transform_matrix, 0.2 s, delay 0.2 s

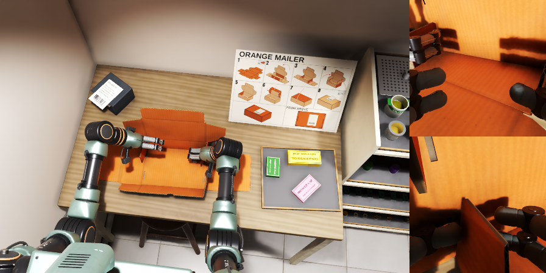R 584 -106 15, 15 43 -89, 0 90 43, 25, tips 0 -21 127, 12 22 133, -12 19 131. L 583 58 101, 21 -60 -77, 21 80 -57, 56, tips 0 37 134, 12 -36 136, -12 -35 136. Base. Camera 41 -194 1398, 42 5 -91, 12 -99 0
right matrix: -0.988 0.002 0.155 0.584 0.068 0.902 0.427 -0.106 -0.139 0.432 -0.891 0.015; gripper: 0.025; thumb: 0.000 -0.021 0.127; index: 0.012 0.022 0.133; middle: -0.012 0.019 0.131
left matrix: -0.954 0.211 0.212 0.583 0.043 0.797 -0.603 0.058 -0.296 -0.566 -0.769 0.101; gripper: 0.056; thumb: 0.000 0.037 0.134; index: 0.012 -0.036 0.136; middle: -0.012 -0.035 0.136
base: 0.000 0.000 0.000

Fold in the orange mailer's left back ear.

right matrix: -0.990 -0.003 0.143 0.583 0.061 0.897 0.438 -0.110 -0.129 0.442 -0.888 0.015; gripper: 0.056; thumb: 0.000 -0.045 0.130; index: 0.012 0.029 0.131; middle: -0.012 0.028 0.131
left matrix: -0.958 0.209 0.197 0.583 0.043 0.782 -0.621 0.057 -0.284 -0.586 -0.758 0.090; gripper: 0.067; thumb: 0.000 0.048 0.137; index: 0.012 -0.035 0.135
